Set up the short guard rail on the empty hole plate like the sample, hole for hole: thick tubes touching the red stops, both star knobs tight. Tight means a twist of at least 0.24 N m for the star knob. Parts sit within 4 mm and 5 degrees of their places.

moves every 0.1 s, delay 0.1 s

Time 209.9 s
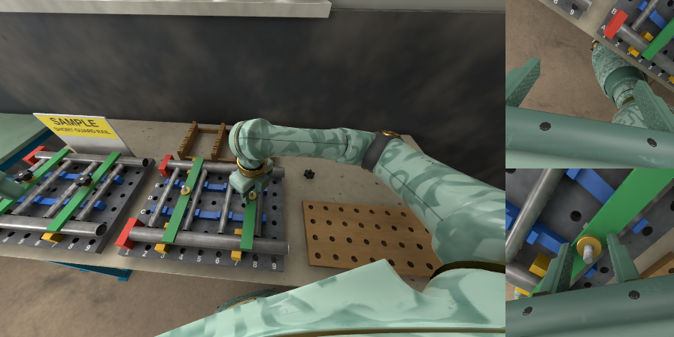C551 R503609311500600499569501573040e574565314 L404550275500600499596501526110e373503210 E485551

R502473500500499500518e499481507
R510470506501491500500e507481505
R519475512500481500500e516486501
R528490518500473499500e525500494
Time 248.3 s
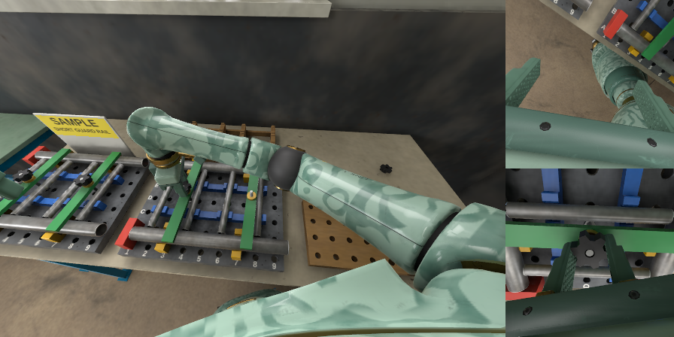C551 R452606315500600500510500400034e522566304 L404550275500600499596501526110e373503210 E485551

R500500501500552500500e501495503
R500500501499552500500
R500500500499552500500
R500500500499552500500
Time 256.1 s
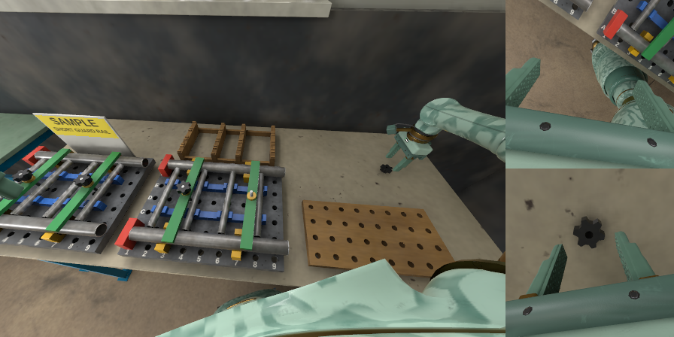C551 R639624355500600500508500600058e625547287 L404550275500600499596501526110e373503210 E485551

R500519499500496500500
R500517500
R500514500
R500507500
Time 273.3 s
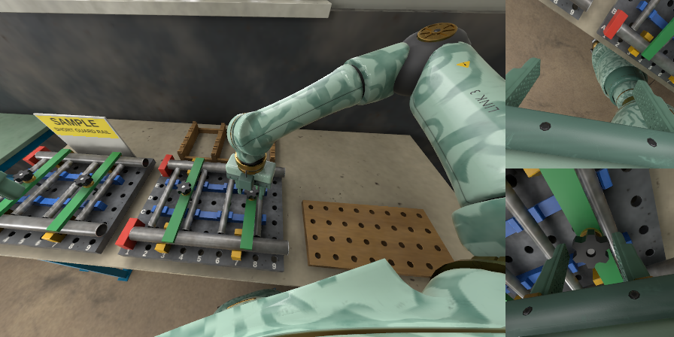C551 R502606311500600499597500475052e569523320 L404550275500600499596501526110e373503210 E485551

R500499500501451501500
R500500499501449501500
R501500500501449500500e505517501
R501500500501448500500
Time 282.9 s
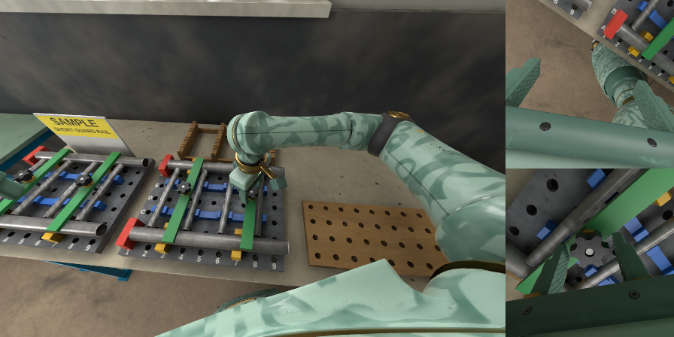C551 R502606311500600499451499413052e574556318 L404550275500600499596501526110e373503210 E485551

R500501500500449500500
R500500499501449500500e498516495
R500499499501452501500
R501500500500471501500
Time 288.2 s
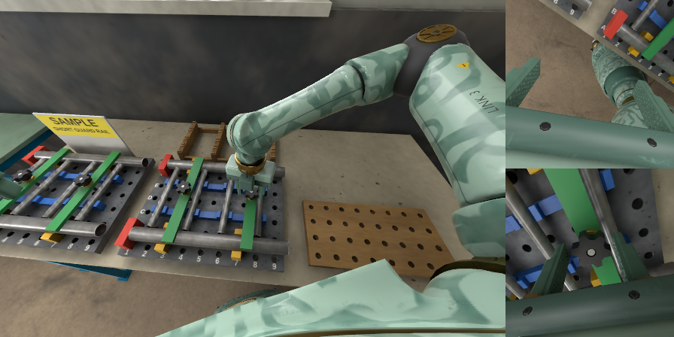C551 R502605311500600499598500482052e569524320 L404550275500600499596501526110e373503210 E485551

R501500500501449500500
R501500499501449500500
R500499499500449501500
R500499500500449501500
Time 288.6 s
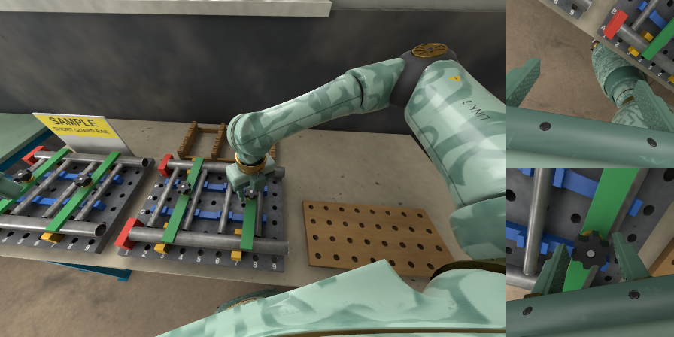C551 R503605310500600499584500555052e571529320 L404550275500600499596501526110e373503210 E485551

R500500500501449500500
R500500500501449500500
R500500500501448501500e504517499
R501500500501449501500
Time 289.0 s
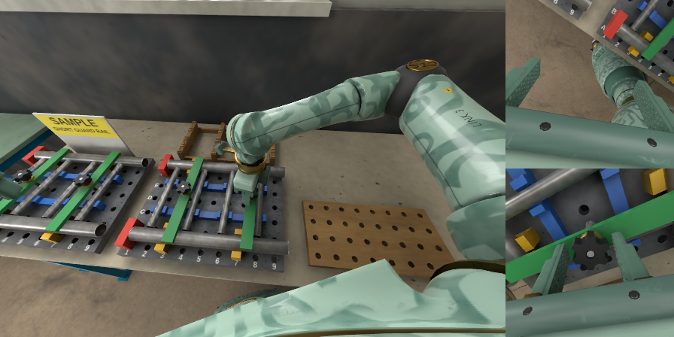C551 R502605310500600499520501598052e572535320 L404550275500600499596501526110e373503210 E485551

R501500500501449500500
R500500499501449500500
R500500499500449501500
R501500500500449501500
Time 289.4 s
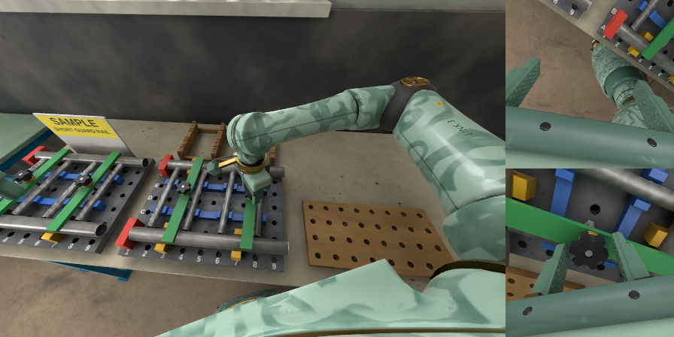C551 R502606311500600499445501584052e573541320 L404550275500600499596501526110e373503210 E485551

R501500500501449501500
R500499500501449500500
R500500500501449500500e500514498
R500500500501449501500
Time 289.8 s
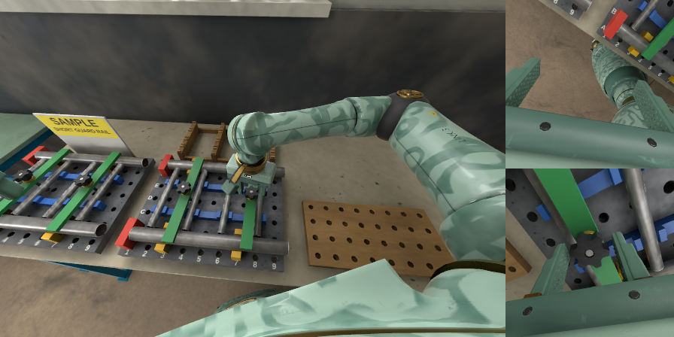C551 R502606311500600498402500521052e574546319 L404550275500600499596501526110e373503210 E485551

R501500499501449501500
R501500499501448501500
R500500500500449500500
R500499500500449500500e499515496
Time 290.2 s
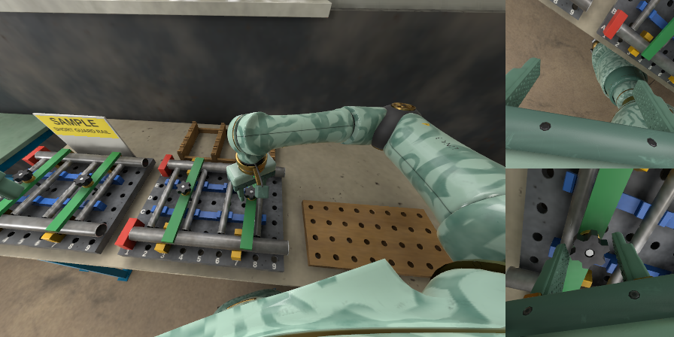C551 R503606311500600499416499446052e575552318 L404550275500600499596501526110e373503210 E485551

R500500500501449501500
R500500499501449501500
R500500499501449501500
R500500500500449501500
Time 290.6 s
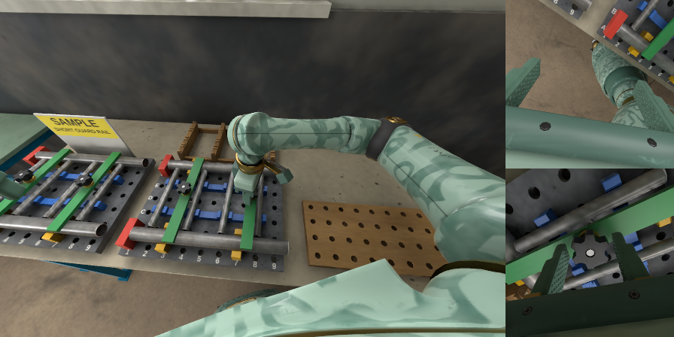C551 R502606311500600499478499402052e574559317 L404550275500600499596501526110e373503210 E485551

R501500500500452500500
R501500500501470500500e498510497
hold
hold
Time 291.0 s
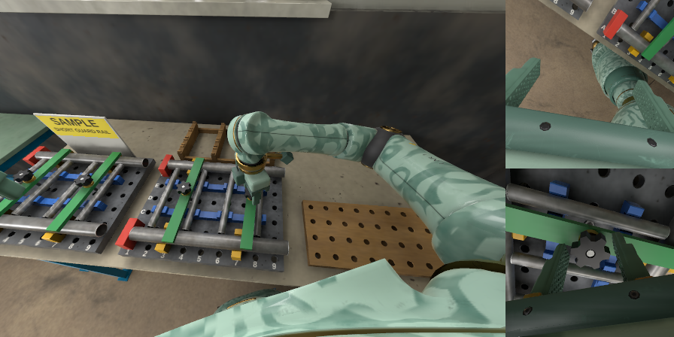C551 R503606311500600499542499409052e574564315 L404550275500600499596501526110e373503210 E485551

R500499500500501500460
R500499499500500500460
R500500499500500500460
R500500500500500500490
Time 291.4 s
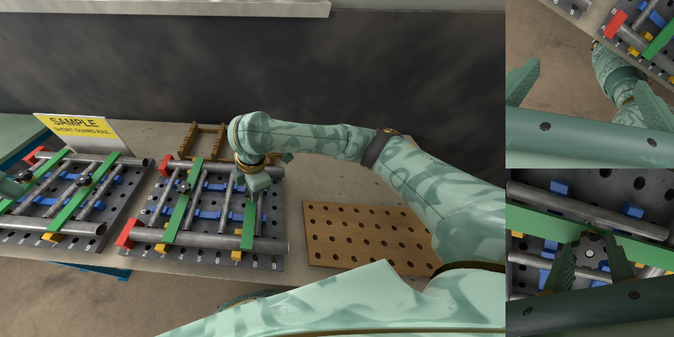C551 R502606311500600499542499409034e573564315 L404550275500600499596501526110e373503210 E485551

R500500500500500500490
R500500500500500500490
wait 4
R500500500500522500500
R500500500500544499500
R500500500499551499500
R500500500499551499500
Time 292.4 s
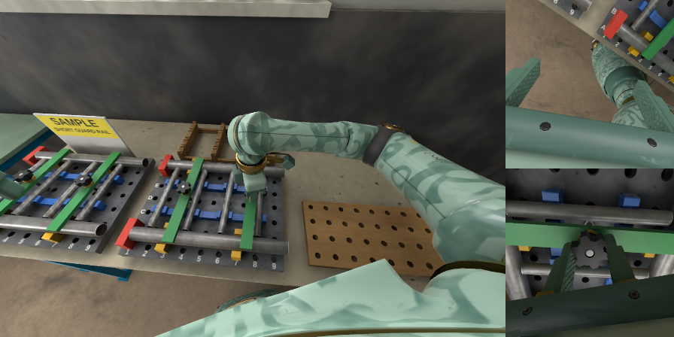C551 R502606311500600499511499401034e574561316 L404550275500600499596501526110e373503210 E485551

R500500500499551499500e500489503
R499500500499551499500
R499500500498551499500
R499500500498552500500
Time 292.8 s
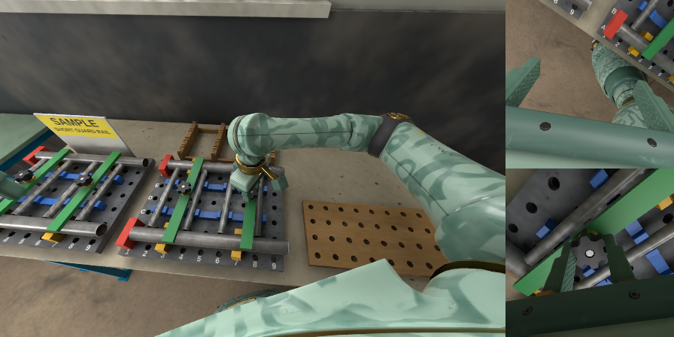C551 R502606311500600500438500421034e574556318 L404550275500600499596501526110e373503210 E485551

R499500500499552500500
R499500500499551500500
R499500500498551500500
R499500500498551500500
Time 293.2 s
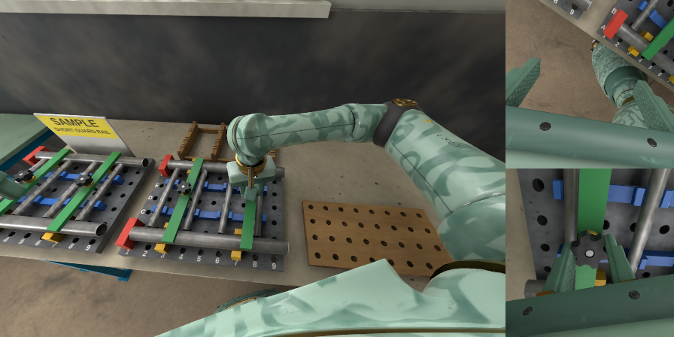C551 R503606311500600500401500488034e574549319 L404550275500600499596501526110e373503210 E485551

R499500500499551500500e499490502
R499500500499552500500
R499500500499551500500
R499500500499551499500
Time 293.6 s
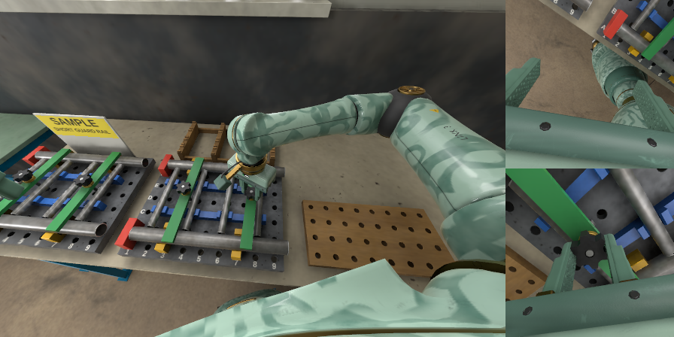C551 R503606311500600499421500561034e574543320 L404550275500600499596501526110e373503210 E485551

R499500500499552499500
R499500500498551499500
R499500500498551499500e496492500
R499500500498551499500
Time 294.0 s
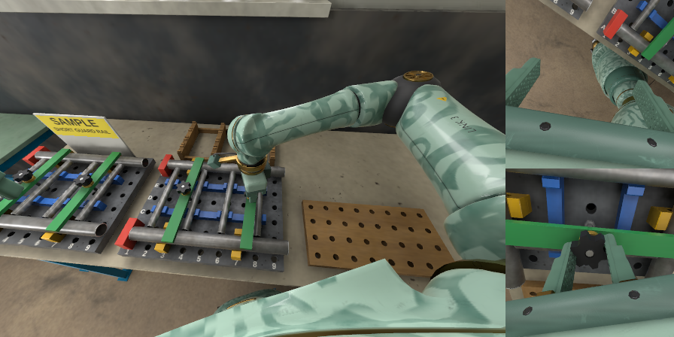C551 R503606311500600500487500599034e573537321 L404550275500600499596501526110e373503210 E485551

R499500500498552500500
R499500499498551500500
R499500499498551500500
R499500499498551500500
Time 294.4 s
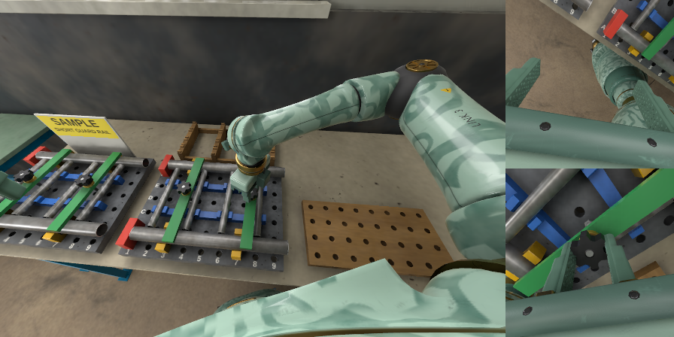C551 R503607311500600500561500580034e572533321 L404551275500600499596501526110e373503210 E485551

R499500499498551500500
R498500499498552500500
R498500499499553500500
R498500499499549500500
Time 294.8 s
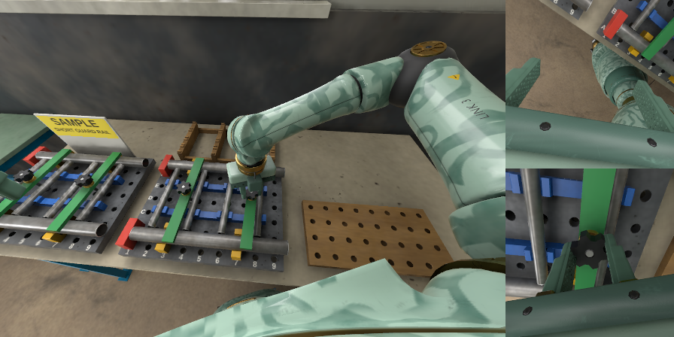C551 R503607311500600499599500515034e570527320 L404551275500600499596501526110e373503210 E485551

R499500499499531500500
R499500499500513500500
hold
hold
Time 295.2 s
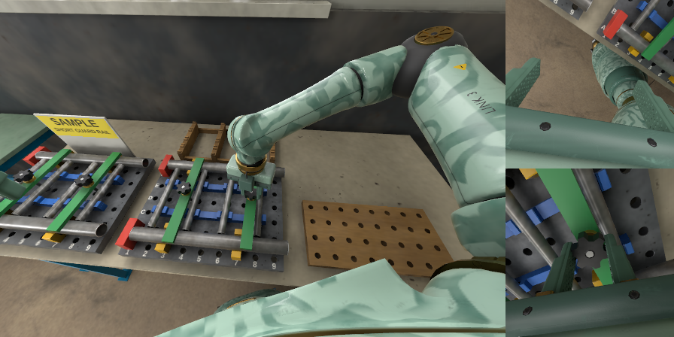C551 R503607311500600499595499470035e568523320 L404551275500600499596501526110e373503210 E485551

R498499499500501501519
hold
hold
hold
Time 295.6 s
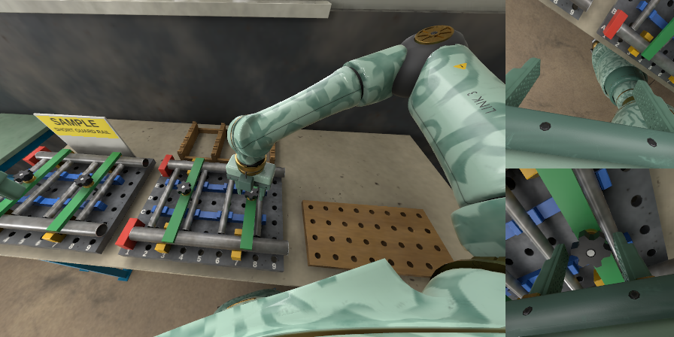C551 R502607311500600499595500468054e568523320 L404551275500600499596501526110e373503210 E485551

hold
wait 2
R500486500
R501471500
R501460499
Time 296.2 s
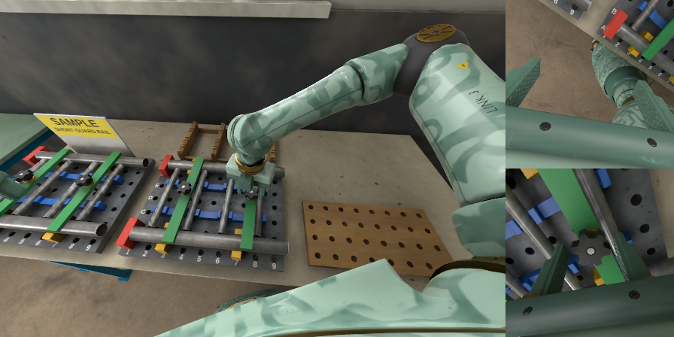C551 R502604311500600499595500468054e569522320 L404551275500600499596501526110e373503210 E485551

R500455498
R500456499e506477492
R500461500e505480492
R500471500
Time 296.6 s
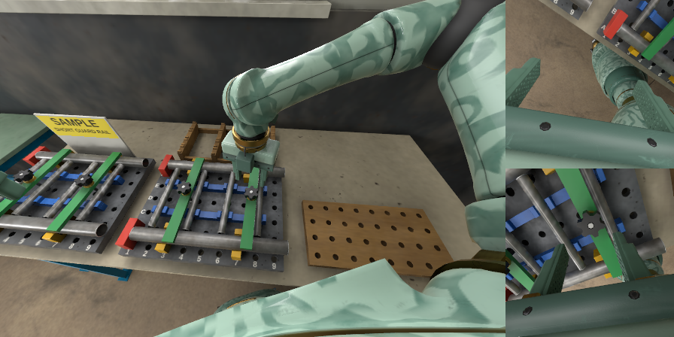C551 R502586311499600499595500468054e572510316 L404550275500600499596501526110e373503210 E485551

R500480499
R501490499
hold
R500500500
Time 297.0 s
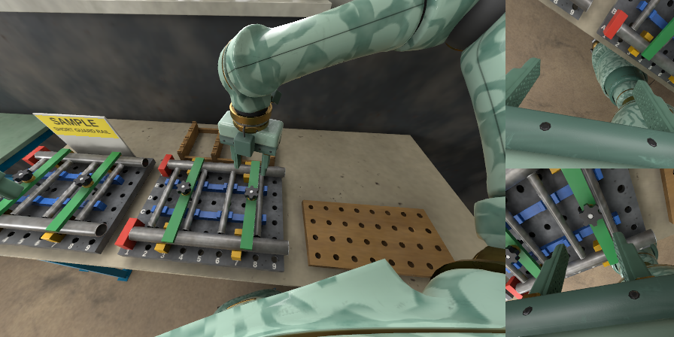C551 R503576311500600499595500468054e573504314 L404550275500600499596501526110e373503210 E485551

hold
hold
hold
hold
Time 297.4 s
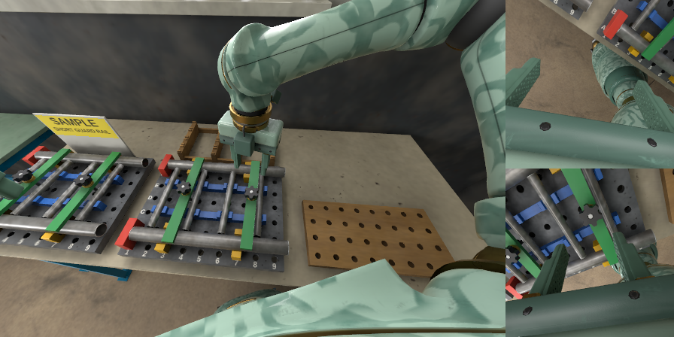C551 R502576311500600499595500468054e573504314 L404550275500600499596501526110e373503210 E485551

hold
hold
hold
hold
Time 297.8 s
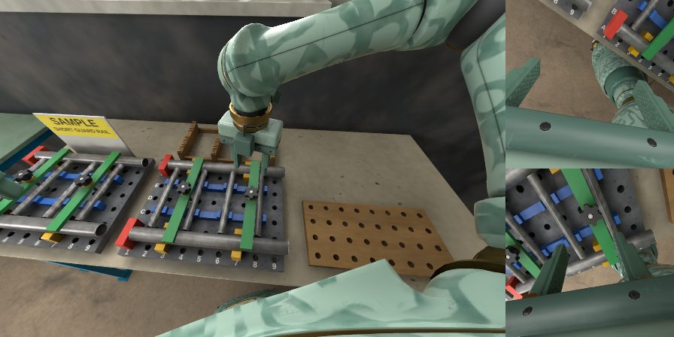C551 R502576311500600499595500468054e573504314 L404550275500600499596501526110e373503210 E485551

done
